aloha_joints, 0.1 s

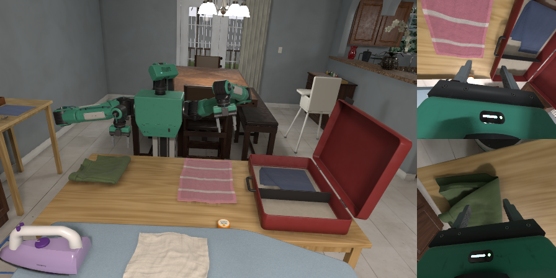R joints 91 47 -76 127 99 -103 82, 437 -176 923, 1 -2 -100, 0 100 -2, 76. L joints 132 49 -111 79 100 -106 25, 624 429 1138, 11 21 -97, -1 98 21, 68. Torso joints 487. Base. Camera 1878 300 1633, -91 3 -41, 0 100 6
[2.305, 0.857, -1.929, 1.386, 1.742, -1.858, 0.436, 0.62, 1.586, 0.812, -1.323, 2.220, 1.723, -1.789, 1.423, 0.69, 0.487, 0.000, 0.000, 0.000]

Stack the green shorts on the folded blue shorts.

[2.274, 0.808, -1.913, 1.412, 1.795, -1.830, 0.522, 0.59, 1.586, 0.799, -1.331, 2.211, 1.723, -1.796, 1.428, 0.69, 0.486, 0.000, 0.000, 0.000]
